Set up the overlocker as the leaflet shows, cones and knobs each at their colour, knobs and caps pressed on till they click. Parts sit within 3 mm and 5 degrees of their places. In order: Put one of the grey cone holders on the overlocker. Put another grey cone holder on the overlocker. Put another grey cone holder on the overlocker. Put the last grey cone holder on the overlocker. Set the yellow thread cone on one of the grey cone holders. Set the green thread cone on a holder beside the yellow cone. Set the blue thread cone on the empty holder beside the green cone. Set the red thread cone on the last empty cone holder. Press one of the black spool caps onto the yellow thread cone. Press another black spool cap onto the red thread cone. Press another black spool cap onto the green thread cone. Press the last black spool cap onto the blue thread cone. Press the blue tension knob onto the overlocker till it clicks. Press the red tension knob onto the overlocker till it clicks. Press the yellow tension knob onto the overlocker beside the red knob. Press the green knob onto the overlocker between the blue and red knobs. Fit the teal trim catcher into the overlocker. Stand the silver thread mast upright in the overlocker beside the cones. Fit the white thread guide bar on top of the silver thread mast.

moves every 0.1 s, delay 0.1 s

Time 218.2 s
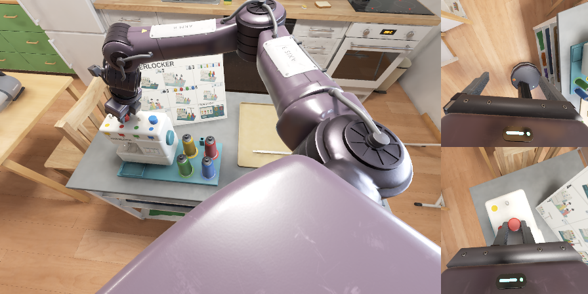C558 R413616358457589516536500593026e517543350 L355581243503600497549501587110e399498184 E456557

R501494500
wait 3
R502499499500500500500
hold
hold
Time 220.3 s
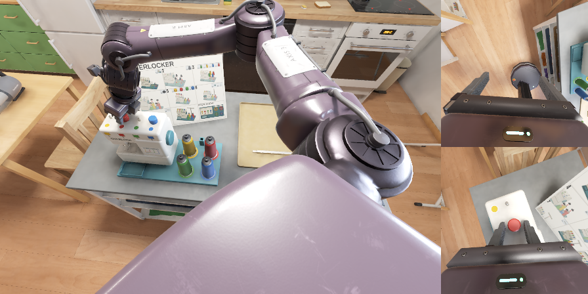C558 R412616359457589516535500593039e516543350 L355581243503600497549501587110e399498184 E456557

R502485499500500501500
R506474501500501501500
R520474508500504500500
R533480517500507500500
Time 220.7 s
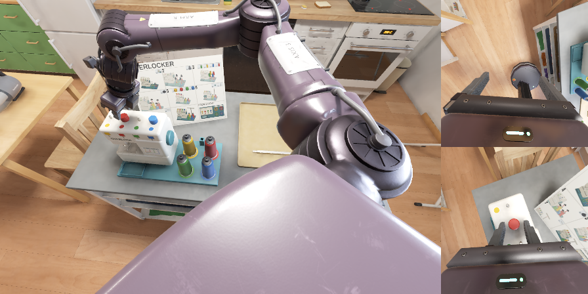C558 R414609359456588517537500593039e518541350 L356581243503600497549501587110e399498184 E456557

R543490523500509500500
R548498526500510500500
R549503526500510500500
R545504524500509500500
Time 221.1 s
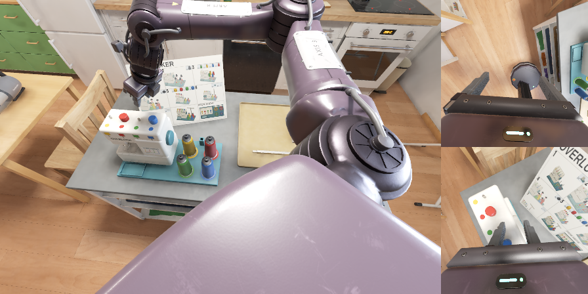C558 R433605369459588523549500587039e533540352 L355581243503600497549501587110e399498184 E456557

R535502518500507500500
R523501511500504499500e515499498
R511500505500502499500
hold
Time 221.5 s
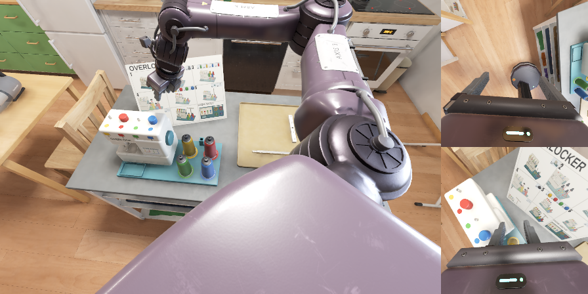C558 R446607377462588527557500582039e546541351 L355581243503600497549501587110e399498184 E456557

hold
hold
B499500500
B496496500
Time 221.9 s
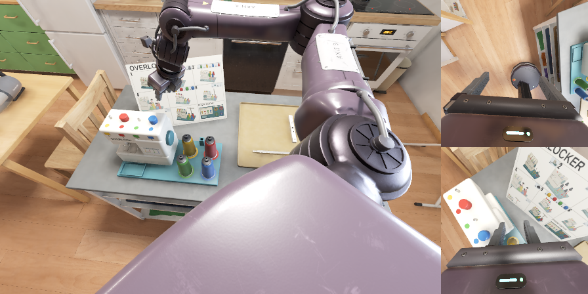C558 R446607377462589527557500582039e546541351 L355581243503600497549501587110e399498184 E456557

B489491500
B482485500
B475479500
B468473500
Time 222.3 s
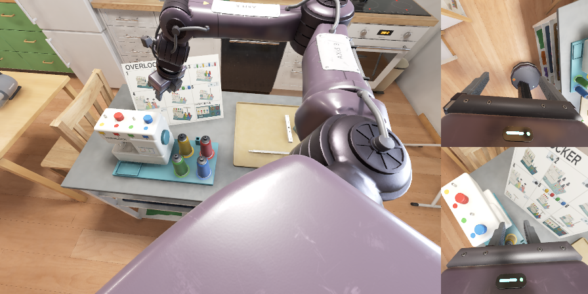C558 R447607376462589527557500582039e547541351 L356582242503600497549501587110e399498184 E456557

B462468500
B458465500
B455462500
B452459500
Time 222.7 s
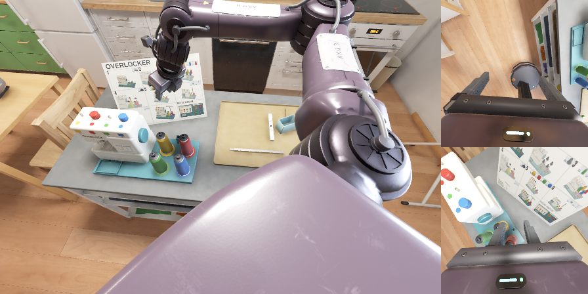C558 R446607377462588527557500582039e544541351 L356581243503600497549501587110e396498184 E456557

B450458500
B449457500
B449457499
B450458500
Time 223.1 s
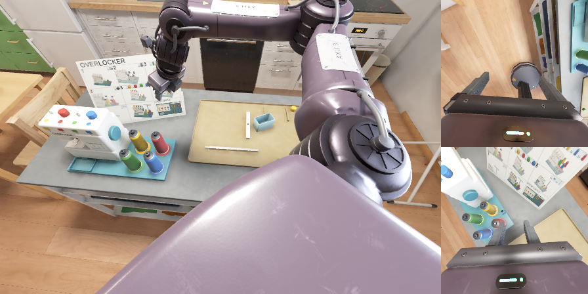C558 R446607377462588527557500582039e543541351 L355581243503600497549501587110e395498185 E456557

B452460500
B456463500
B460466500
B465470500
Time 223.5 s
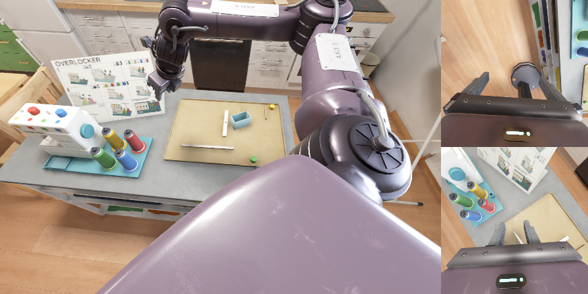C557 R446607377462588527557500582039e542541351 L355581243503600497549501587110e395498185 E456557

B470475500
B477480500
B484486500
B491492500
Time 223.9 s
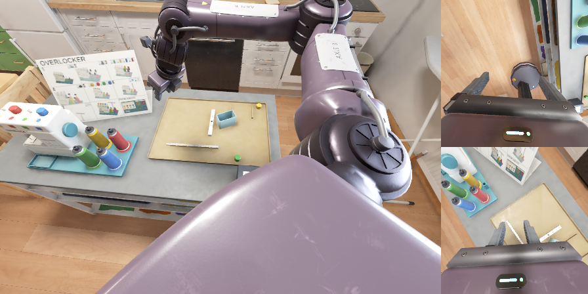C557 R445607377462588527557500582039e543541351 L355581243503600497549501587110e396498185 E456557

R498500499
hold
hold
hold
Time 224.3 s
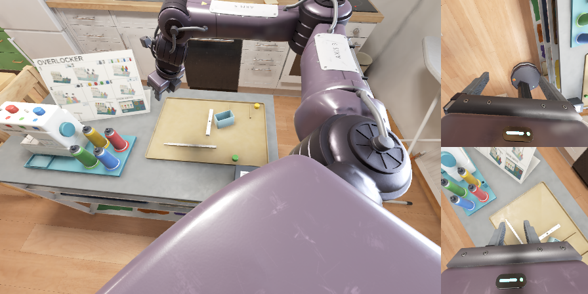C558 R446607377462589527557500582039e546541351 L355581243503600497549501587110e399498185 E456557

hold
hold
hold
hold
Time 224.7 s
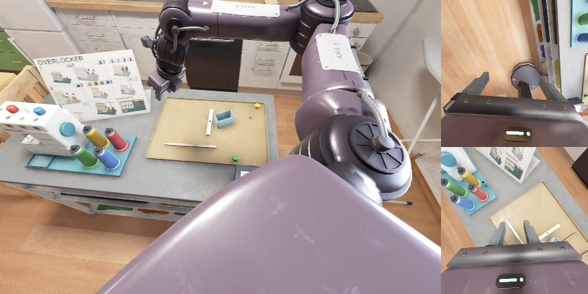C557 R446607377462588527557500582039e546541351 L355581243503600497549501587110e399498184 E456557

hold
hold
R510504504500502500500
R521509509500504500500
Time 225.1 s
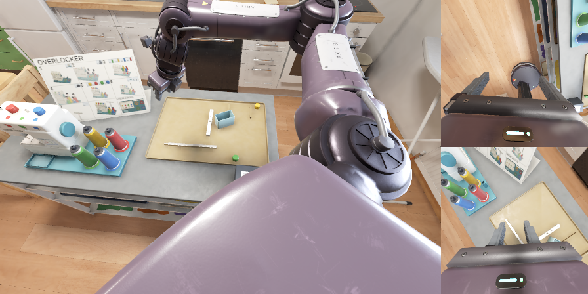C558 R446607377462588527558500582039e546541351 L355581243503600497549501587110e399498184 E456557

R532515515500506500500
R540520521500508500500
R543522523500509501500
R543522523500509500500
